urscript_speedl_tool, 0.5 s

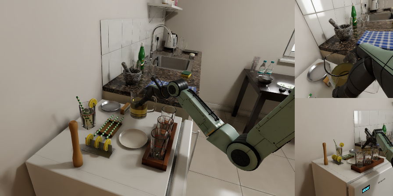R -8 432 815, -70 71 6, 9 1 100, 90, tips 19 5 149, 27 115 151, 5 112 149, -16 111 146. Camera 527, 4 45 89, 100 -9 0

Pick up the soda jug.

speedl(in_tool([0.017, 0.000, -0.018, 0.00, 0.00, 0.00]), a=5)
rq_move(89)
set_thumb([0.000, 0.000, 0.000])
set_index([0.000, 0.000, 0.000])
set_middle([0.000, 0.000, 0.000])
set_ring([0.000, 0.000, 0.000])
